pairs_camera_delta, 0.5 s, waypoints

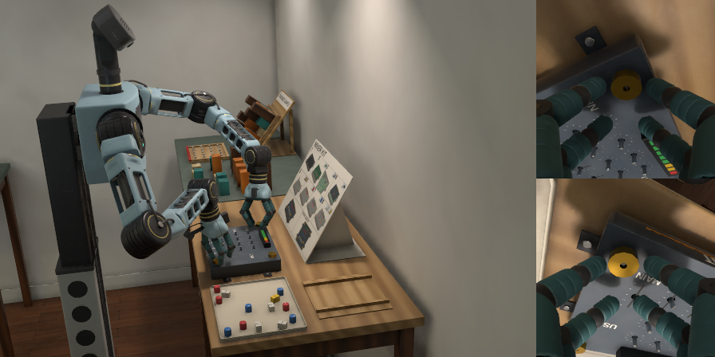R -138 226 1860, 20 87 44, -58 -25 78, 28, tips 19 -23 131, 19 22 131, -19 14 128, -19 -13 128. L -34 145 2071, -1 99 16, 96 5 -27, 31, tips 18 24 131, 19 -23 131, -19 -19 130, -19 19 130. Base. Camera 902, -4 -94 -34

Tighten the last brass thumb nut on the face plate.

R: position x=-18 y=-4 z=+6 rotation rx=-3.4 ry=-67.5 rz=-24.6 grip=+2 thumb thumb_x=+0 thumb_y=-1 thumb_z=+0 index index_x=+0 index_y=+0 index_z=+0 middle middle_x=+0 middle_y=+9 middle_z=+3 ring ring_x=+0 ring_y=-9 ring_z=+3 | L: position x=+19 y=-5 z=+6 rotation rx=-3.2 ry=-67.8 rz=-24.4 grip=-1 thumb thumb_x=+0 thumb_y=-1 thumb_z=+0 index index_x=+0 index_y=+0 index_z=+0 middle middle_x=+0 middle_y=-4 middle_z=+1 ring ring_x=+0 ring_y=+4 ring_z=+1 | base forward=+0 left=+0 turn_left=+0.0
